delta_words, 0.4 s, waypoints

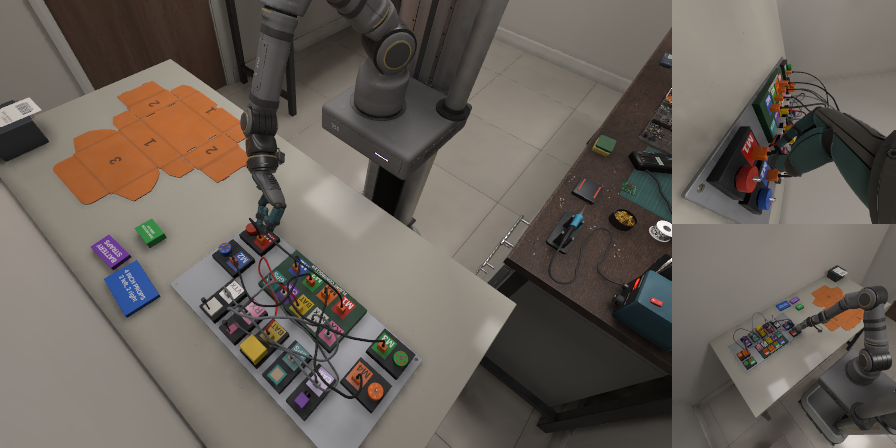R -123 630 432, -35 80 -49, 64 -18 -74, 6, tips 13 26 104, 13 53 105, 6 36 62. Base. Camera 696, 4 82 58, 100 -5 0

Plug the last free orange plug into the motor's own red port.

R right 47 up 64 away 65 tipright 1 close 1t500499500i500499500m500500500 B500500500
